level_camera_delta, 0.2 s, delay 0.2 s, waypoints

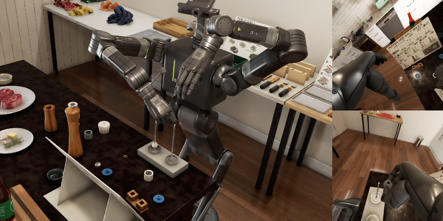R 68 809 1241, 35 91 24, 56 0 -83, 9, tips 18 30 107, 18 63 108, 7 45 63, -10 43 56, -22 42 51. L 114 566 1082, 0 100 0, 68 0 73, 96, tips 15 12 123, 21 -106 124, 4 -106 125, -13 -107 122, -28 -104 102. Base. Camera 1056, 3 52 85, 100 -7 0

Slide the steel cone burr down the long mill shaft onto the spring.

R502505498499501500497t500501499i501496498m500500501r500500500l501500501 L499500501500500500500 B500500500
